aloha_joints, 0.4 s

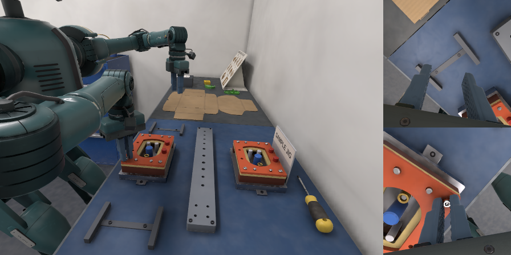R joints 83 32 -90 128 -97 91 -42, 311 -78 873, 0 0 -100, -67 -74 0, 10. L joints 102 64 -91 113 -81 97 -93, 407 284 976, 0 0 -100, 60 -80 0, 42. Torso joints 339. Base. Camera 519 -551 1202, -5 90 -43, 100 7 4
[1.775, 1.116, -1.582, 1.978, -1.418, 1.695, -1.629, 0.38, 1.450, 0.566, -1.575, 2.234, -1.695, 1.582, -0.738, 0.09, 0.339, 0.000, 0.000, 0.000]

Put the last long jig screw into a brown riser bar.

[1.777, 1.115, -1.580, 1.977, -1.416, 1.698, -1.629, 0.38, 1.426, 0.566, -1.551, 2.233, -1.701, 1.602, 0.119, 0.00, 0.338, 0.000, 0.000, 0.000]
